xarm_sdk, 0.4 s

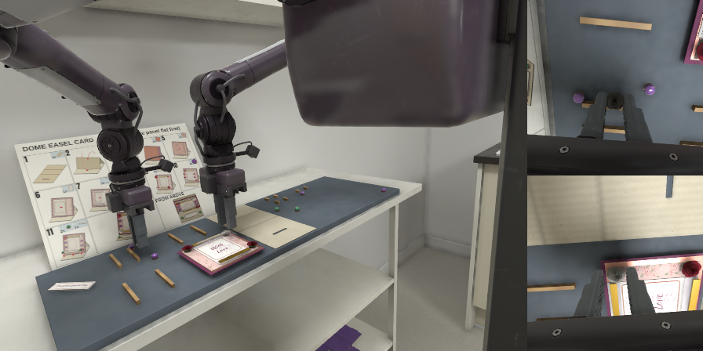R 441 32 960, 1 0 -100, -100 -2 -1, 24. L 528 198 950, 0 0 -100, -100 0 0, 18. Base. Camera -128 386 1221, 75 -62 -24, -65 -75 -8
right.set_servo_cartesian([441.1, 32.0, 960.0, -179.7, -0.1, -88.9])
right.set_gripper_position(187)
left.set_servo_cartesian([527.6, 197.6, 949.9, -179.8, -0.1, -89.9])
left.set_gripper_position(139)
base.move(0.0, 0.0, 0.0)

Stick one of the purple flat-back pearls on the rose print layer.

right.set_servo_cartesian([456.4, -33.2, 979.0, -179.9, -0.2, -86.0])
right.set_gripper_position(159)
left.set_servo_cartesian([445.3, 168.4, 978.8, -179.9, -0.1, -89.7])
left.set_gripper_position(117)
base.move(0.0, -0.1, 0.0)
